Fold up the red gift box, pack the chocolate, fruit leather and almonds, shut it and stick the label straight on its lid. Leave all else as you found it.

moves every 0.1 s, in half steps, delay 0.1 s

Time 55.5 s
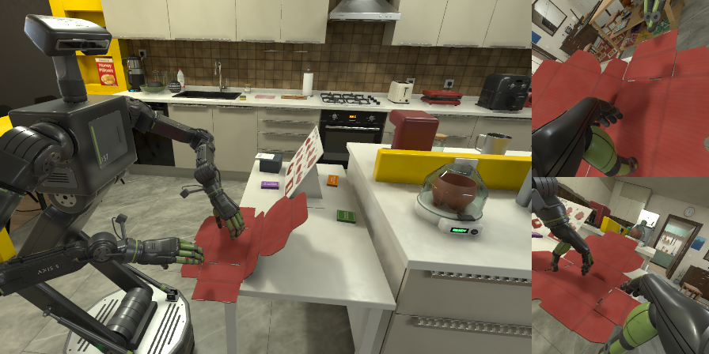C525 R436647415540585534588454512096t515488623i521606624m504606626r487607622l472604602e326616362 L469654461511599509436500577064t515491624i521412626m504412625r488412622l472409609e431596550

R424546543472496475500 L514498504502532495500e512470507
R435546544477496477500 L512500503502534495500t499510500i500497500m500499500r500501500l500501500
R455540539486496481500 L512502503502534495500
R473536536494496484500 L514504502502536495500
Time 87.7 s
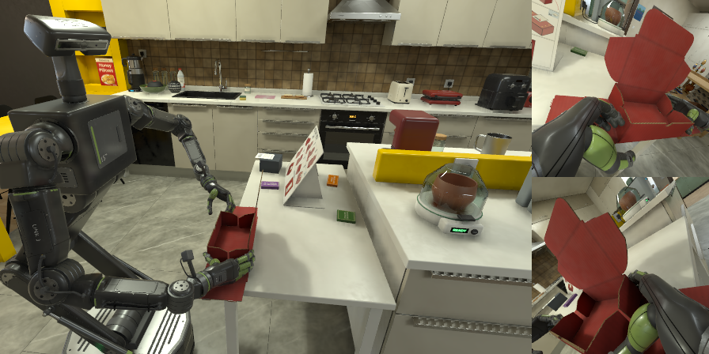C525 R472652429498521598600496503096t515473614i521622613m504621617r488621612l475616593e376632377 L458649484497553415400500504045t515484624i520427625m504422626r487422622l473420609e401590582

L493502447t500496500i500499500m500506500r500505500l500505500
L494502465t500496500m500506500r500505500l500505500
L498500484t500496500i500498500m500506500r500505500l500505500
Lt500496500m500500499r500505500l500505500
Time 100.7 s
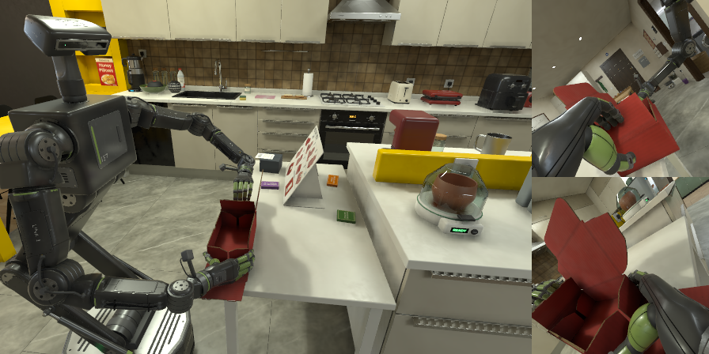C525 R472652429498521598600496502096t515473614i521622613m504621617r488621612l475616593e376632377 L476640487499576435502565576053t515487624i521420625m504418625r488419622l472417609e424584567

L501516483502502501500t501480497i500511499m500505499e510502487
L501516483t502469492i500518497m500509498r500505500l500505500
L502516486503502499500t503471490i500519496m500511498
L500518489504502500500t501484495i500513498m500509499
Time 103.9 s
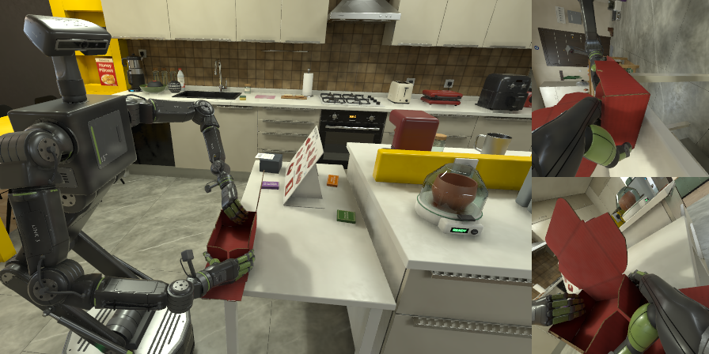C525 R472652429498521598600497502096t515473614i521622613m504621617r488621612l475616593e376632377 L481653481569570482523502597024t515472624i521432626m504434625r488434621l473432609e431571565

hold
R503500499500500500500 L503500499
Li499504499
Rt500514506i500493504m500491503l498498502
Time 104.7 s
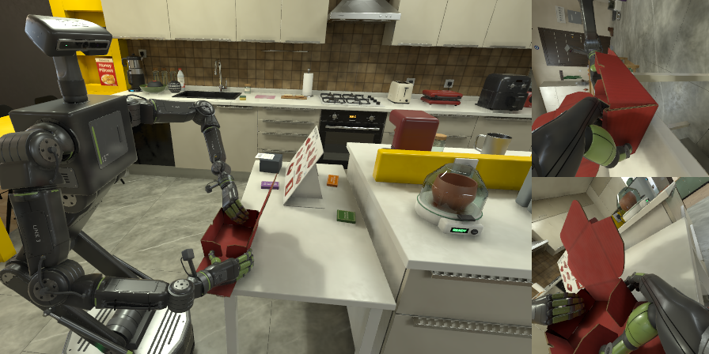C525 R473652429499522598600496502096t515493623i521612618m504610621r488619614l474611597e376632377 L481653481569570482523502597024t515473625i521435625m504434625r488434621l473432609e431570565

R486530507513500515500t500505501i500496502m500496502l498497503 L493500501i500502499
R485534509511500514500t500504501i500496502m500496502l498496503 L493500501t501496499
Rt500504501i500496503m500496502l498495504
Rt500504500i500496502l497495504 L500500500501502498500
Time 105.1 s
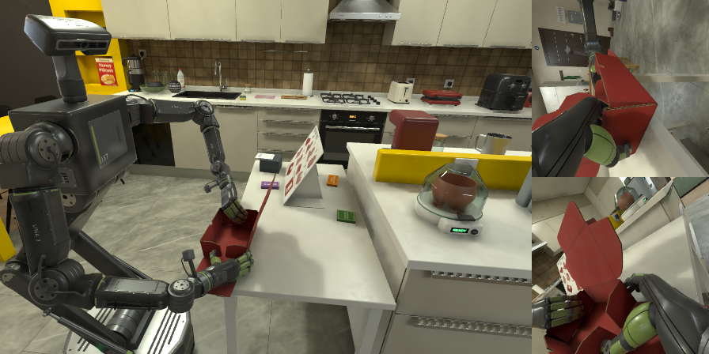C525 R473652429499522598600497502093t515499624i521609621m504606624r487618615l475609599e376632377 L480653481569570482523502597023t515473625i521435625m504434625r488434621l473432609e430570565

Rt500504501i500495502m500496502l497495504
Rt500505501i500493503m500494502l496493505 L501500498500500500500
R483530508t500510503i500487506m500486501l496490506 Lt501497500
Rt500513503l496491506
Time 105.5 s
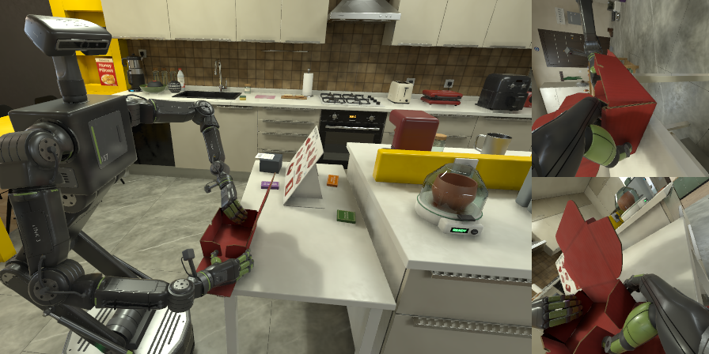C525 R473652429500522597600497501082t515505625i521603624m504601626r487618615l477606601e376632377 L480653481569570482524502597023t515472624i521435625m504434625r488434621l473432609e430571565

R483528508t500504502i500494502m500494499r500501499l497495503 Li500502500
R485522509t499480496i500515493m500507496r500507496l495505497 Lt501496499
R484514511516500514500t500458484i500524486m500525487r500512491l493517486
R489504510516502514500t501458480i500524484m500528485r500511491l493519483
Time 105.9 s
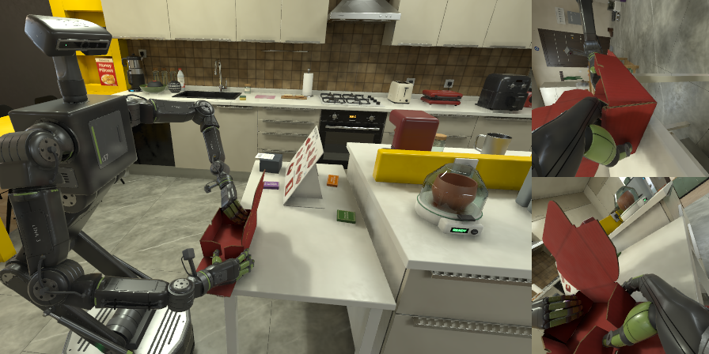C525 R473652430499522598600498501093t515499625i521609622m504604623r487622612l476607600e376632376 L480653481569570482524502597022t515472625i521435625m504434625r488434621l473432609e430570565

R492498503513504510500t503474485i500513490m500521488l494515485
R496494494512504507500t501487490i500508493l496509490
R500492480t498493494l497505493
R498490469t498499496 Lm500501500l500501500
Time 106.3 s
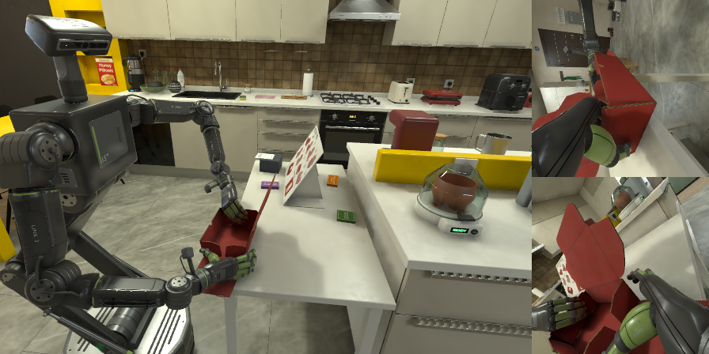C525 R472650430500518598600501500096t517464609i521628608m504630609r487631604l469626582e374633376 L481653481569570482524502597022t515471624i521435625m504434625r488434621l473432609e430571565

R498490471t498500499l499502497 L496500494496500500500t500499500i500501500m500505500r500504500l500505500
R499492482502502501500t499500499l499501499 L498500495488500501500t499500500
R498494495l501499501 L498500495486500503500m500505500r500504500l500505500
Rl501498503 L499500502484500502500t501499500i500501500m500505500r500504500l500505500
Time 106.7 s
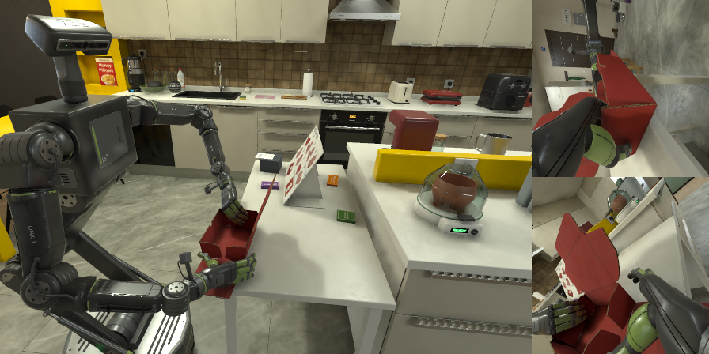C525 R472649425501516599600503499096t515464606i521630607m504630608r487631604l468627580e373632374 L481653480568570478524507597021t514473625i521435626m504438625r488438621l473437609e427576567

L500500504484500502500t502486497i500507498m500502499r500504500l500503500
L502500510484498502500t503472491i499513496m500505497
L502496505482498501500t505465485i499518494m500509495
L499494502480498500500t505470487i499516494m500510495r500506498
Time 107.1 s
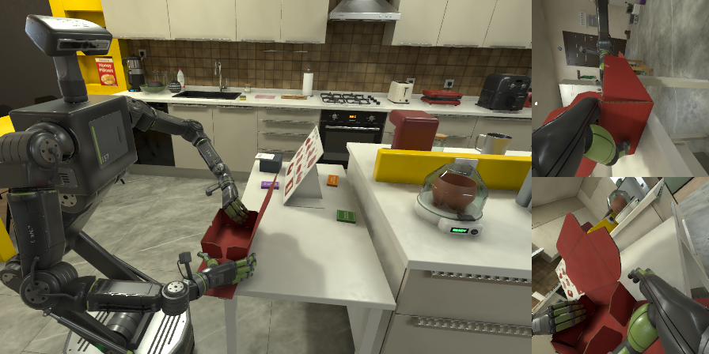C525 R472649425501516599600503499096t515464606i521630607m504630608r487631604l469625583e373632374 L481654481567568470523519595012t514466623i521438625m504439625r488440622l473440609e414593572

L499492502483500499500i499518493m501513494r501508497l500502499
L500492500487500499500m501512495
L500492500491500500500t506471487i499516494
hold
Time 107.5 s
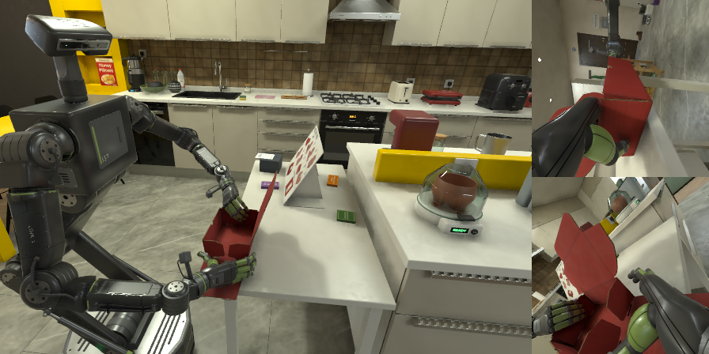C525 R472649425501516599600503499096t515464606i521630607m504630608r487631604l469625583e373632374 L481653481567565464523528593011t513466623i520440625m504440625r488440622l473439609e406603571

hold
L499496497
hold
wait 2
L496496498498498499500t506476491i500511496m500509496
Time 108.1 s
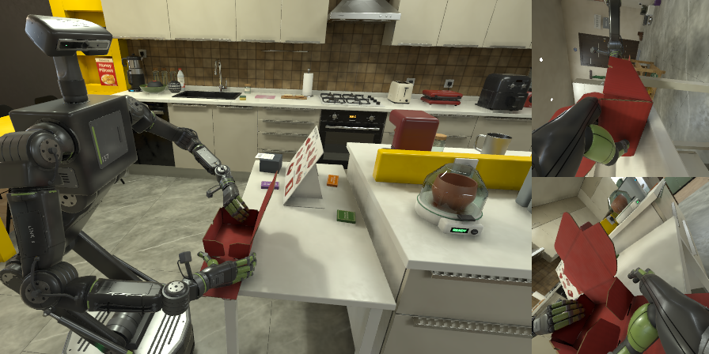C525 R472649425501516599600502499096t515464606i521630607m504630608r487631604l469625583e373632374 L481653481567565464523528593011t513466623i520440625m504440625r488440622l472439609e406603571

L496498498501498498500t505480493i500509497m500508496r500507497l500502500
L496498498505500498500t505483494i500507497
L497498497505500498500t505486496i500506498m501507497r500506497
L497504497505500498500t505487496l500502499
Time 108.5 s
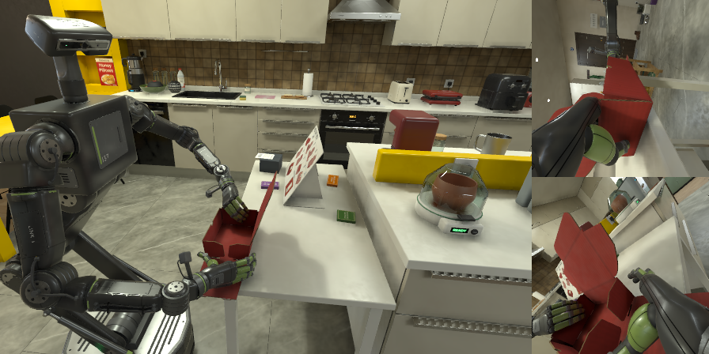C525 R472649425501516599600503499096t515464606i521630607m504630608r487631604l469625583e373632374 L481653481568565466523525594012t514466624i520439625m503440625r487441622l472440609e407601571

L496512498505500498500t504488496i500505498m501506497r501505498
L498514499505500498500r501504499l500501500
L498520499t503489497l500500501
L497528501504500502500t504490498i500504499
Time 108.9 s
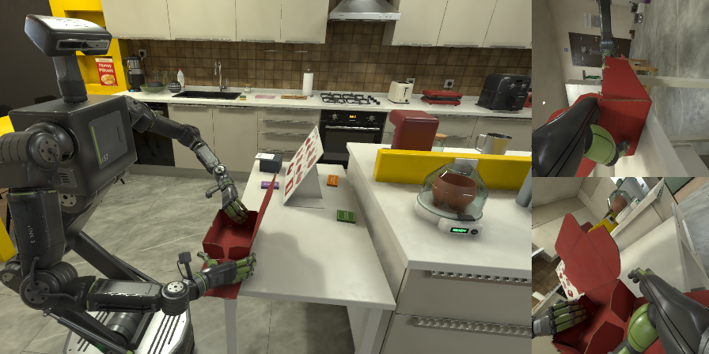C525 R472649425501516599600503499096t515464606i521630607m504630608r487631604l469625583e373632374 L481654481569565469524520595012t514467623i521439625m504440625r488441622l472440609e410599571

L497534501505500502500t503489497i500505499m500503499r500502499l500501500
L497538501506500501500l500502499
L497542501506500501500
Lr500502500
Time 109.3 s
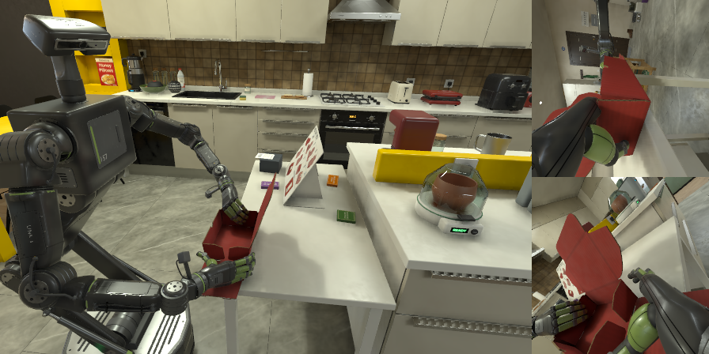C525 R471648425501516599600502499096t515464606i521630607m504630608r487631604l469625583e373632374 L481655481569567471523519596012t512466623i521439625m504440625r487441621l472441609e412598571

Ll501501500
hold
hold
L498534499t502495499i500503499m500502499r500501499l500501500
L497530501t501500500i500501500m500501500r500501500l499500500
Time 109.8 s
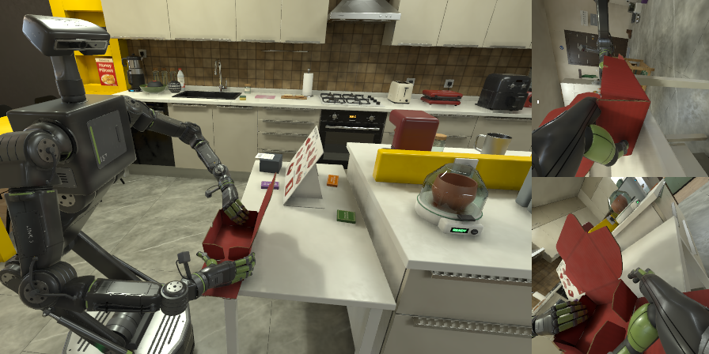C525 R471648425501516599600502499096t515464606i521630607m504630608r487631604l469625583e373632374 L481655481567568471522518596012t512466623i521439625m504440625r487440622l472440609e413596571

L497522501t500502500i500498500m500498500r500498500l500498500
L497514501t500504500i500496500m500496500r500496500l500496500
L500506500l500496500
L500498500t504497501i500501500m500501500r501506499l501506500
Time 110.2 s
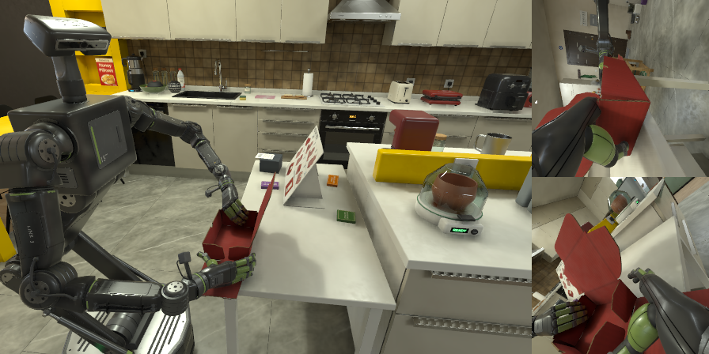C525 R472649425501516599600503499096t515464606i521630607m504630608r487631604l469625583e373632374 L480655481567569471523518596019t511469623i521434625m504436626r487437622l471437610e414595571

L500492500t504497501i500501500m500501500r501506500l501507500
L500486500t503496501i500501500r500506500l501507500
Lt502488496i500507498m500504498r500501499l501497500
Lt502475490i500514496m500507497r500499499
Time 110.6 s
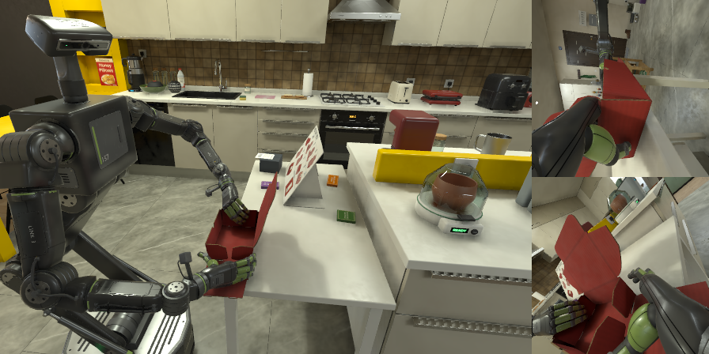C525 R472649425501516599600503499096t515464606i521630607m504630608r487631604l469625583e373632374 L481653481568568472523517596020t514470625i521434626m504436626r487441623l472444610e414593572

Lt503466484i499518493m500509496r500500499
Lt503470486i499515495r501506498
Lm501507498l500504499
L497496497t504473487m501507498r501506498
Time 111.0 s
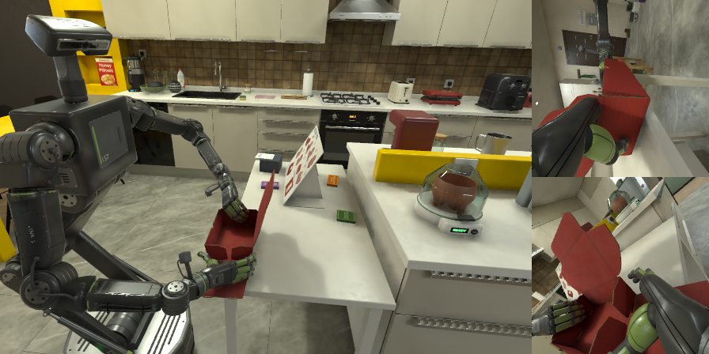C525 R472649425501516599600502498096t515464606i521630607m504630608r487631604l469625583e373632374 L481653482568568472522517596006t514463622i521442623m504441623r488441622l473438610e414593572

L495494496494502499500t504472487i500511496l501504499
L497492497487502499500t504471486l501504499
L496492498483500499500i499509497
Rl500499501 L497492501483500499500m500505498
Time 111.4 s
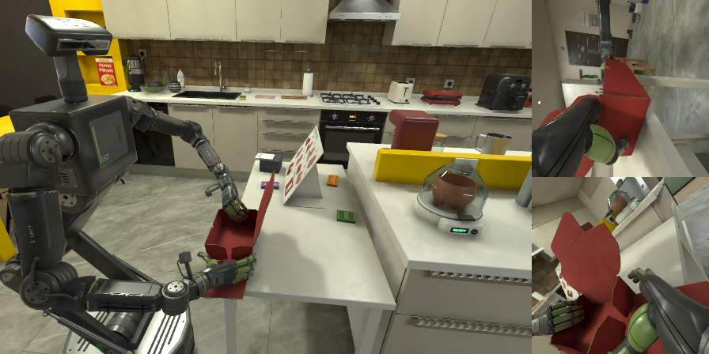C525 R472649425501516599600502498096t515464606i521630607m504630608r487631604l469625583e373632374 L481653481568567470523520595005t514463623i521444623m505443624r488442621l473440610e412596572

L498492499485500500500
L498492499487502499500t504470486r500506498
Rl500499501 L498492499490502498500i500508497l501506498
hold
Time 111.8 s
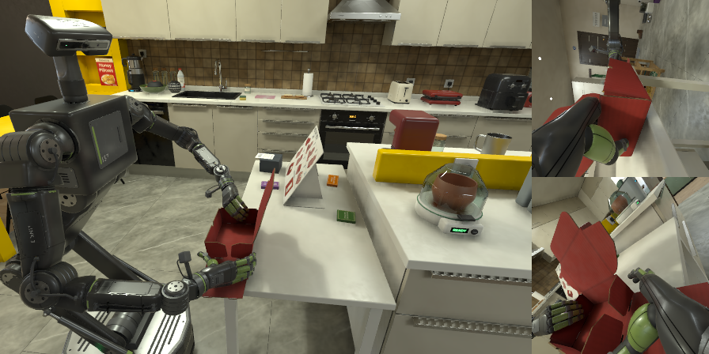C525 R472649425501516599600502498096t515464606i521630607m504630608r487631604l470624584e373632374 L481653482568565465522528593005t513464623i520444624m504443624r488441622l473438610e406603571

L497494497
hold
Rl499500500
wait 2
Rl499501500 L497496497498502499500t503475489i500503499m500503499l502506498
L497496497501502498500t502479492i500501500m500502500
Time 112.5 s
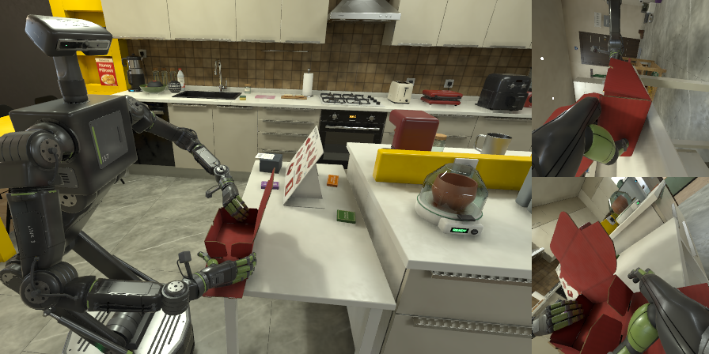C525 R472648425501516599600502498096t515464606i521630607m504630608r487631604l470623585e373632374 L481653482568564464522528593005t513464623i521444624m504443624r487441622l473437610e405603571

L498498495503502497500t502482494i500499500m500501500l501505499
Rl499501498 L496500494505502498500t501484495r501506498l501503499e505498498
Rl498501498 L497506497505502498500t501485495m500501500r501505498
L497510497503500497500t501487495i500501500
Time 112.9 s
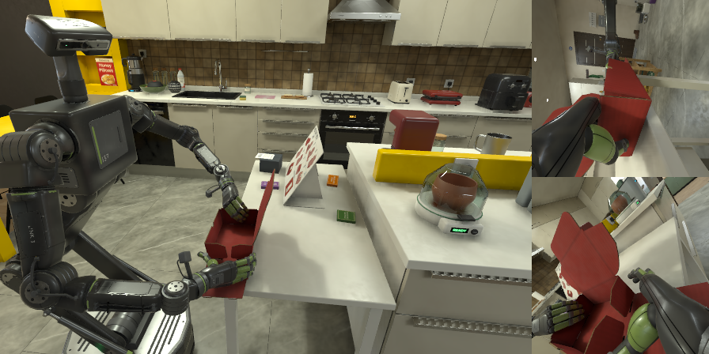C525 R472649425501516599600502498096t515464606i521630607m504630608r487631604l470624584e373632374 L481653481568566467523524594008t513464623i521442624m504442625r488441622l473438609e408600571

Rl498502497 L497514497503500497500t500488496i500501500r500505498l500502499
Rl498503497 L496516498503500497500t500489496
Rl498502497 L496524498505500498500i500501500m500501499l500501500
Rl500498502 L496530498505500498500t500490497i500499500l501501500
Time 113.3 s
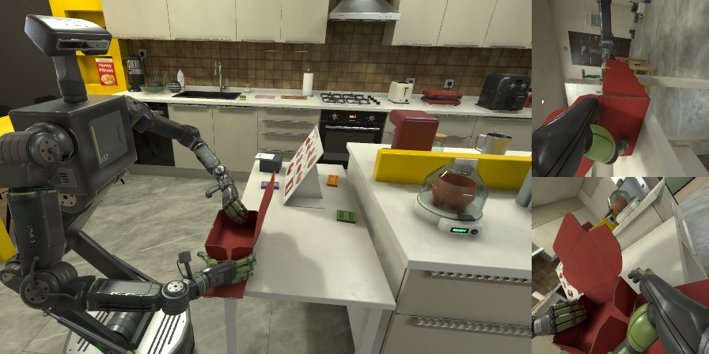C525 R472649425501516599600502499096t515464606i521630607m504630608r487631604l469627581e373632374 L481654481568566469523521595007t513464623i521441625m504441625r487441622l473438609e410599571

Rl500497504 L496536498505502498500t504490497i500503499m500502499r500502499l500500501
Rl500497504 L497538497
Rl499500500 L497538497504500495500l500501500
Rl500499501 Ll500502499
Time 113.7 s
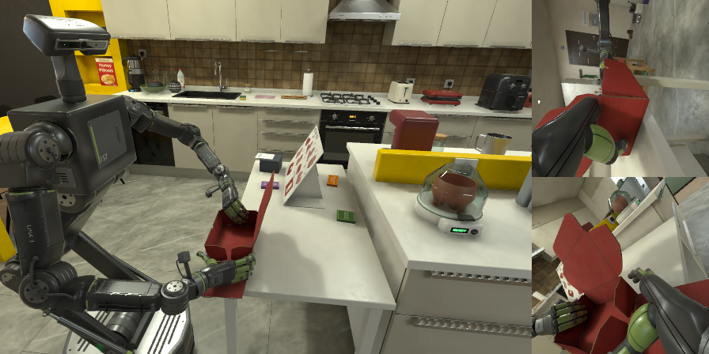C525 R471648425501516599600502499096t515464606i521630607m504630608r487631604l469624584e373632374 L481655481567568471522519596006t511463623i521443624m504442625r487441622l473438610e412598571

Rl500499501
Rl501496505
Rl500498502 Lt504493498m500501499r501502500l500501500
Rl501498503 L497532497t501498500i500501500m500501500r500501500
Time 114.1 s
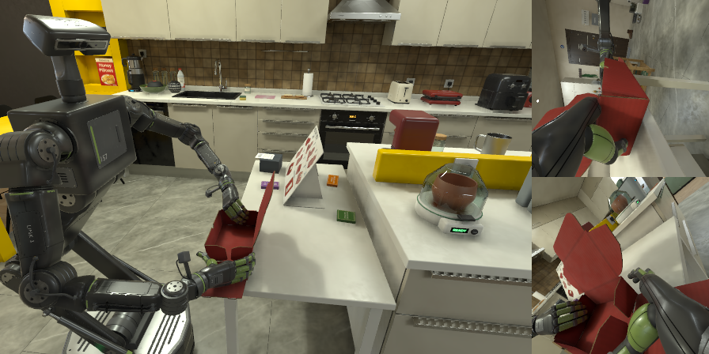C525 R471649425501516599600502499096t515464606i521630607m504630608r487631604l470622586e373632374 L481655481567569471522519596006t511463623i521443624m504442625r487441622l472438609e412597571

Rl501497503 L497528497t500501500i500499500m500499500r500499500l500499500
Rl501497504 L499520497t500503500i500497500m500497500r500497500l500497500
Rl500497503 L498512499t501504500i500495500m500494500r500496499l500494500
L500504500t503507500i500493500m500492500r500493500l500494500
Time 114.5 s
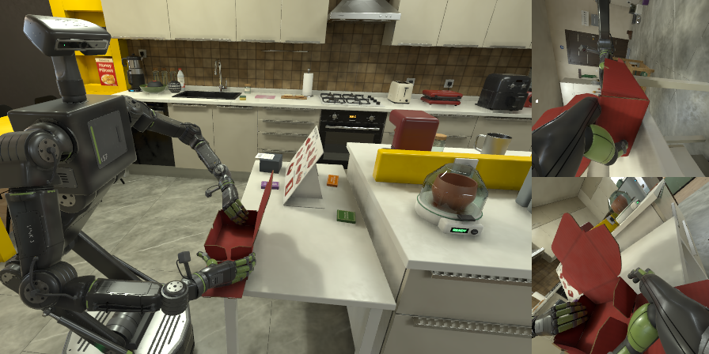C525 R472648425501516599600502498096t515464606i521630607m504630608r487631604l471620589e373632374 L480655481566569471523519596012t511466623i521440625m504439625r487439622l472436609e412597571

L500498500t505499502i500497501m500504501r500505500l500506500
Rl499500500 L498492499t503497501i500498500m500504500r500505500l500506500
L498488499i500499500m500500499r500506500l500506500
Rl499505496 L499490502t501494498i500503499m500503498r501502499
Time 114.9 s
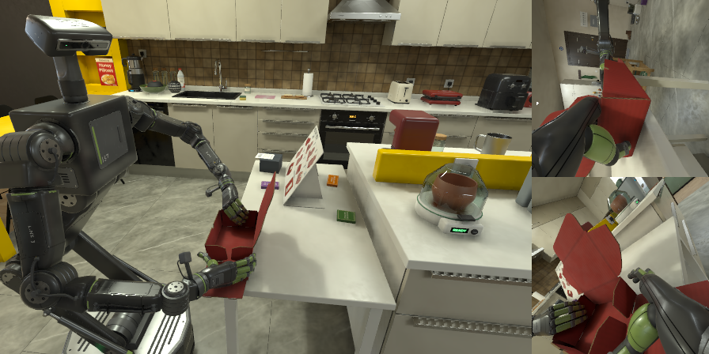C525 R472649425501516599600503499096t515464606i521630607m504630608r487631604l471618590e373632374 L481654481567568471523518596018t515469625i521434625m504438626r487440622l472438610e413595571

Rl499505495 Lt502481494i499510498m500507498r501503499
Rl499504495 L497496501501500498500t503469487i499517495m500511497r501505498
Rl499503496 Lt503467485i499515495m500510497r500506498
Lm501508497r500506498l501504499
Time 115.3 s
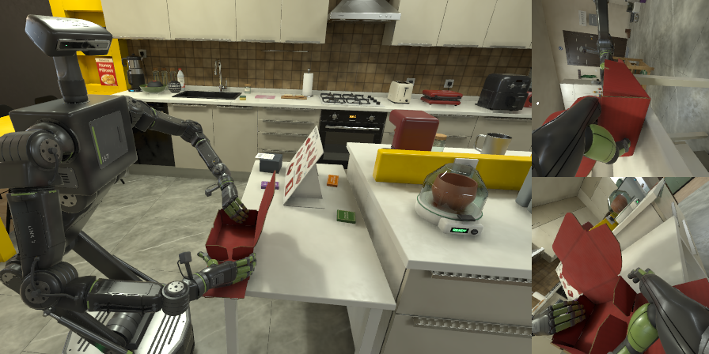C525 R472649425501516599600503499096t515464606i521630607m504630608r487631604l470623586e373632374 L481653481568567472523517596007t515463623i521441624m504441624r488441622l472439610e413594572

Lt504470485i500509497
L497494497492502499500m500507497r501506498
L497492497487500501500l501504499
L496494498484500502500
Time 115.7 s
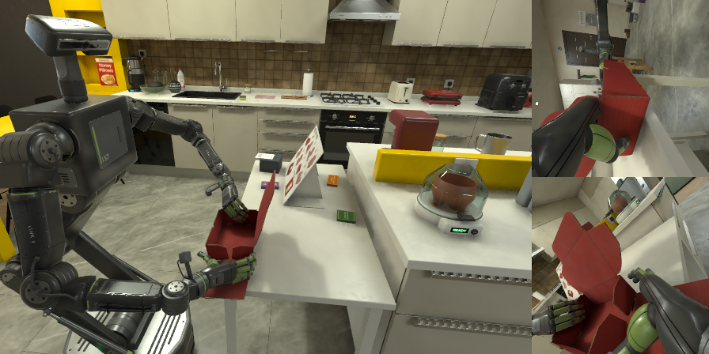C525 R472649425501516599600502499096t515464606i521630607m504630608r487631604l470624584e373632374 L481653481568567471523518596004t515462623i521443623m504443624r487442622l472440609e412595572

L498490499483500499500
Rl499500500 L497492501483502499500
L497490501486502498500
Rl500499501 Li499506498m501506498
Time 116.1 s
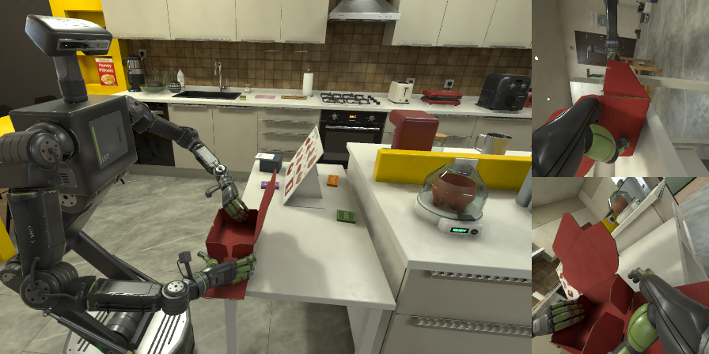C525 R472648425501516599600502499096t515464606i521630607m504630608r487631604l470624585e373632374 L481653482568565465522527594005t515464624i521444623m504443624r488442622l472438610e405603571

hold
Rl500499501
Rl499499501
Rl499499502
Rl499499502
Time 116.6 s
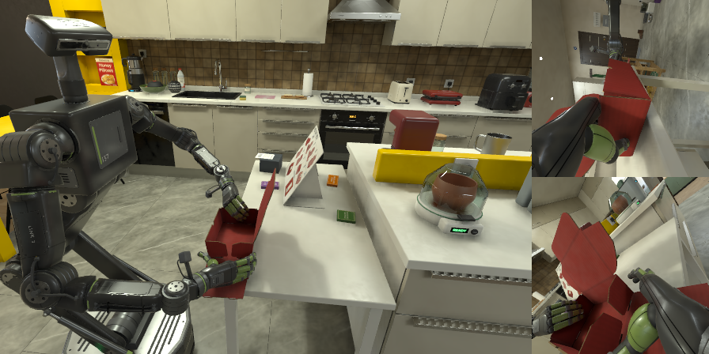C525 R472648425501516599600502498096t515464606i521630607m504630608r487631604l471622586e373632374 L481653482568565465522528594005t514464624i521444623m504444625r488442622l472438610e405603571

Rl499498502
hold
Rl499498502 Lt504471487i500503499m500504498
L498496495496502498500t503476490i500501500m500503499
L498496495499502497500t502479492i500499500m500502499
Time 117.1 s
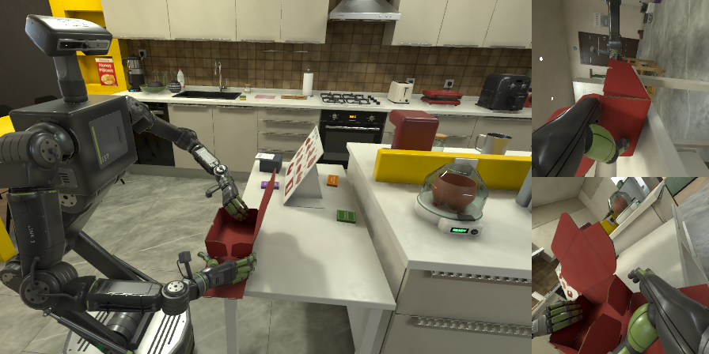C525 R472648425501517599600502498096t515464606i521630607m504630608r487631604l471621588e373632374 L481653482568565465522528594005t514464624i521444623m504443625r488442622l472438610e405603571

L498498495503502497500t502482493i500498500m500501499r500505498
L496502494505502498500t502483494i500498501
L498506495504500500500t501485495i500498501m500501500
L497510497503500499500t501486495m500501500l500505499
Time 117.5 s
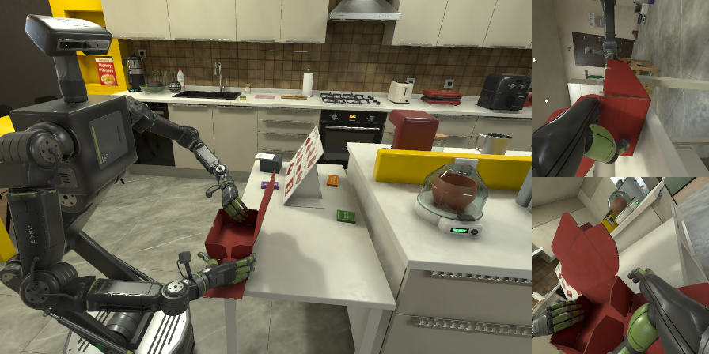C525 R472649425501516599600502498096t515464606i521630607m504630608r487631604l471621588e373632374 L481654481568566468523522595008t515464624i521441625m504442625r487442622l472439610e409600571

L496514498503500497500t501487496
L496518498503500497500
L496526498504500500500t501488496m500501500
Rl499500500 L498532499504500500500t502488496i500503498m500503498r501502499l501503499
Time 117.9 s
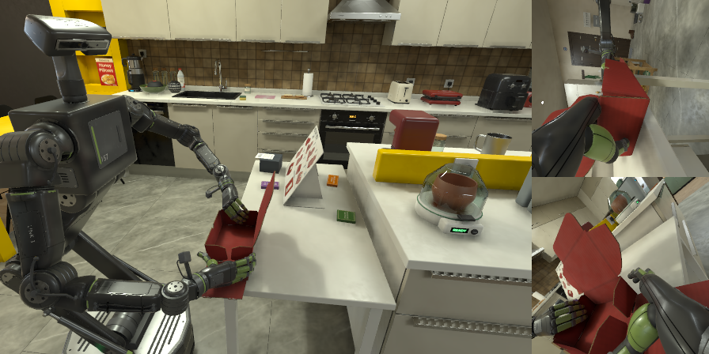C525 R472649425501516599600502499096t515464606i521630607m504630608r487631604l470620589e373632374 L481655481568566469523520595007t514464624i521440625m504442625r487442622l471439610e410599571

R503500499l499502498 L498536499505500498500i500503499
Rl500504496 L496540498m500502499
L496540498504500495500t503489497r500502499l501503499
Rl500503497 Ll501502499
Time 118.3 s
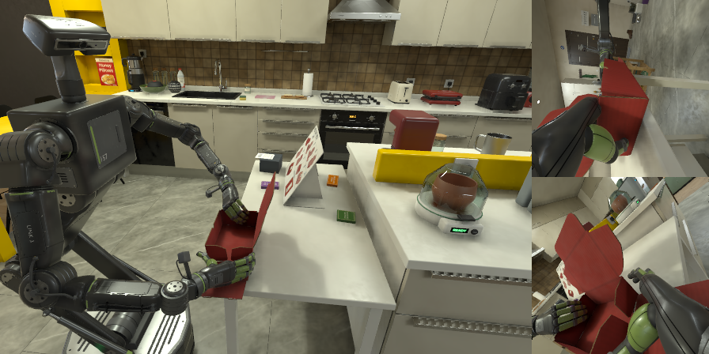C525 R471648425501516599600502499096t515464606i521630607m504630608r487631604l470623586e373632374 L481655481567568471522519596006t513463623i521442624m504442625r488441622l471439610e412598571

hold
hold
R504502511
R505504519
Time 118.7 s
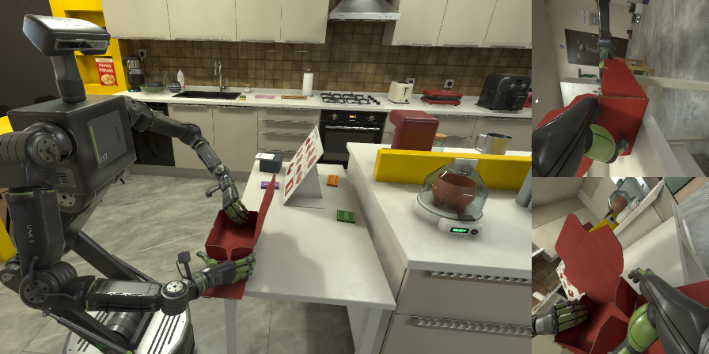C525 R471649425501516599600502499096t515464606i521630607m504630608r487631604l470624585e373632374 L481655481566569471522519596006t512463623i521442624m504442625r487441622l471438609e413597571

R505506528
R503506532t500504505i500495505m500495505r500495505l501497504 Ll502501500
R504506530t500505505i500497503
R502506525499500502500i500498501m500500499
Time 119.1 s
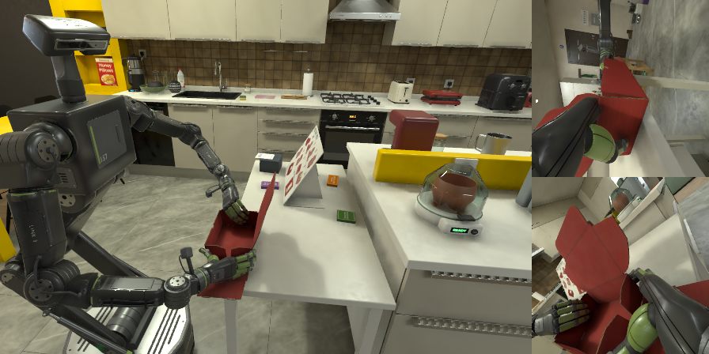C525 R472649431502516599600502498096t515466609i521630608m504628612r487627608l471622588e373633377 L481655481566569471522519596006t512463623i521442624m504442625r487441622l472437610e413597570

R501504518t500502501i500498501m500500498r500496503l500498502
R502504516t501505503i500498501m500499499
R503504512502500501500t501506504r500499500
R503504512i500497502r501499500l499502498
